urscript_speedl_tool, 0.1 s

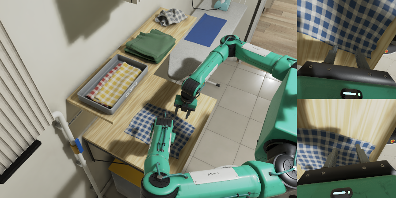R 171 1054 762, -13 99 -7, 96 11 -25, 50. L 60 1053 589, 1 99 17, 94 4 -33, 50. Base. Camera 1110, -1 77 64, 100 1 0

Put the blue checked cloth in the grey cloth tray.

speedl(in_tool([0.009, -0.012, 0.026, -0.17, -0.07, 0.67]), a=5) # right
rq_move(138) # right
speedl(in_tool([-0.002, -0.015, 0.025, -0.18, -0.01, 0.39]), a=5) # left
rq_move(138) # left
set_base([0.000, 0.000, 0.00])
